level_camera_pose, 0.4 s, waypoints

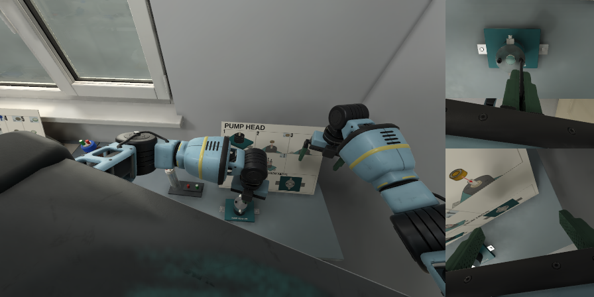R 350 516 397, 1 100 1, 93 0 -38, 110. L 85 593 287, 0 100 1, 96 0 -29, 4. Base. Head 22 48. Camera 721, 0 74 67, 100 0 0
R588629349501600501593500462110 L521648322500600501596500471004 B500500500 E500500

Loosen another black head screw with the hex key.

L524648322501600501579499561000
